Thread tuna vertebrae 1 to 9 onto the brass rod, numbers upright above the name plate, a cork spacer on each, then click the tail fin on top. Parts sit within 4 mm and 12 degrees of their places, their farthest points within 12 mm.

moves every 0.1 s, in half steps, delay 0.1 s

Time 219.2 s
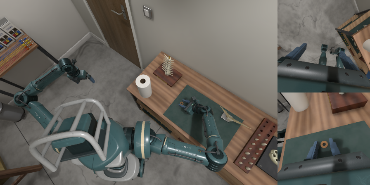C567 R548750324446567550568500574036e561673236 L379695354500600499600500496110e318652313

hold
R498502501
hold
R500500500500500500493
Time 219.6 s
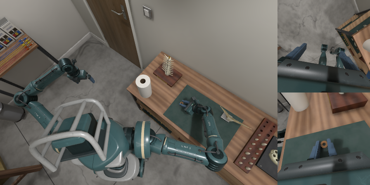C567 R547750324446567550568500574023e561673236 L379695354500600499600500496110e318652313

R500498500
R500486500
R498470501
R494448512
R490430527
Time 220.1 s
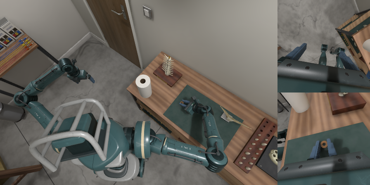C567 R547745325446568550568500574023e560671234 L379695354500600499600500496110e318652313

R484422546
R480420561
R477422568
R475422569501500502500
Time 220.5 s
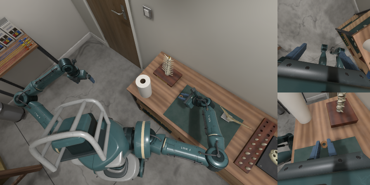C567 R544728336446568550568500574023e561670239 L379695354500600499600500496110e318652313

R475422569
R475424569
R475426569
R475426572500500500500
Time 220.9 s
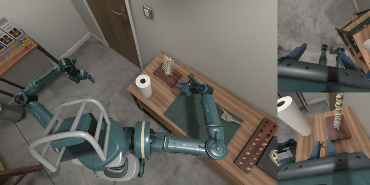C567 R538711351446568550568500574023e564674251 L379695354500600499600500496110e318652313

R473426573
R474430575
R474432575
R472434579e485498596 Le500500500
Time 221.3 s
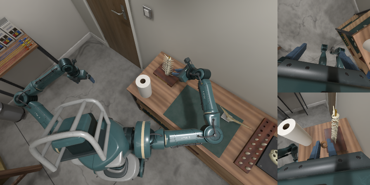C567 R532696367446568550568501574023e563678271 L379695354500600499600500496110e318652313

R472434579
R472436579502500499500
R472444579
R474456575
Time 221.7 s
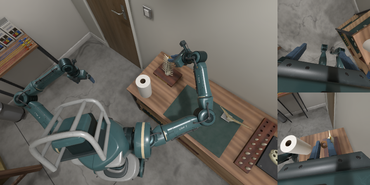C567 R526681385445568549568501574023e556674292 L379695354500600499600500496110e318652313

R481494556
R489530533
R498542514500500500500
R501534504
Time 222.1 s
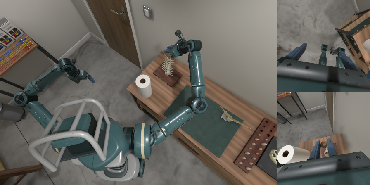C567 R523682395446568550568501574023e552675299 L379695354500600499600500496110e318652313

R500518500
hold
hold
hold
hold
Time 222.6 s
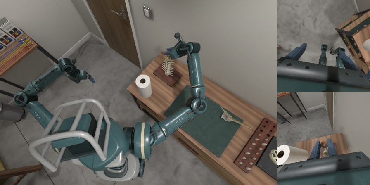C567 R523685395446568549568501574023e552675299 L379695354500600499600500496110e318652313

R509502489
R517504478
R520506476
R518508477
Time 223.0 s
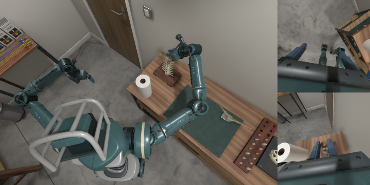C567 R526686392446568550568500574023e554676295 L379695354500600499600500496110e318652313

R511510487
R504512495
R500512500
R500510500
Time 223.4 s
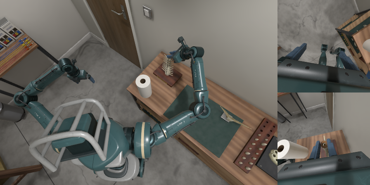C567 R527689390446568549568500574023e556677293 L378695354500600499600500496110e318652313

R500506500
hold
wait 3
R500508500
R500516500
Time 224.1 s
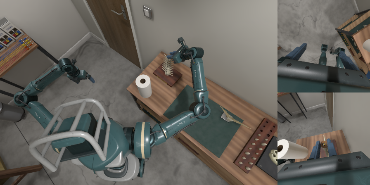C567 R527689390446568550568500574023e556678293 L378695354500600499600500496110e318652313

R500520500
R500520500
R500514500
R500506500
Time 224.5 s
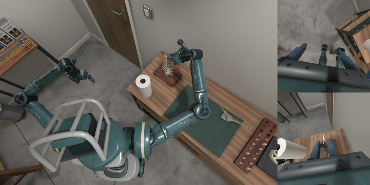C567 R527694390446568549568500574023e556679292 L379695354500600499600500496110e318652313

hold
hold
R500500500500500500513
hold
hold
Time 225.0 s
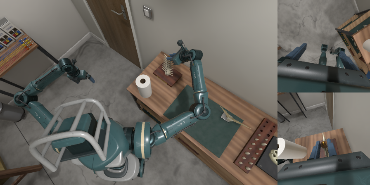C567 R527694390446568549568500574028e556679292 L379695354500600499600500496110e318652313

hold
R502492499
R505478497
R516464484
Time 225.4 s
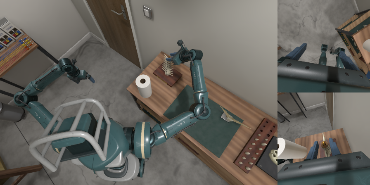C567 R527693390446568549568500574036e556678292 L379695354500600499600500496110e318652313

R535452466
R555460449498500497500
R569486434493500490500
R574508425489502488500
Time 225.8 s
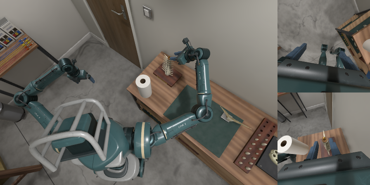C567 R536684381447570549568500574036e559676285 L379695354500600499600500496110e318652313

R575518422488502486500
R574522421485500486500
R574522421484500484500
R575524422486502483500
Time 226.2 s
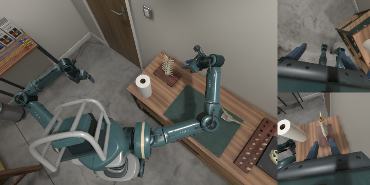C567 R551688366454578543568500573036e562675276 L379695354500600499600500496110e318652313

R576524421487502485500
R575528422485502486500
R575530422485502486500
R573532423485502486500
